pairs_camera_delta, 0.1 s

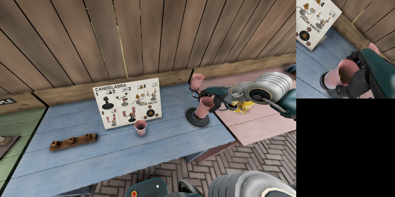R 284 32 483, 1 67 75, -32 -70 63, 54, tips 15 14 124, 22 82 125, 4 83 126, -13 76 122, -28 78 109. Base. Camera 661, 0 -68 -74

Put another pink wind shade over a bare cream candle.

position x=+0 y=+2 z=+2 rotation rx=+0.1 ry=+0.1 rz=+0.0 grip=-15 thumb thumb_x=+1 thumb_y=+22 thumb_z=-3 index index_x=-1 index_y=-14 index_z=-1 middle middle_x=+0 middle_y=-9 middle_z=-1 ring ring_x=+0 ring_y=-1 ring_z=+0 little little_x=+0 little_y=+0 little_z=+0 | base forward=+0 left=+0 turn_left=+0.0
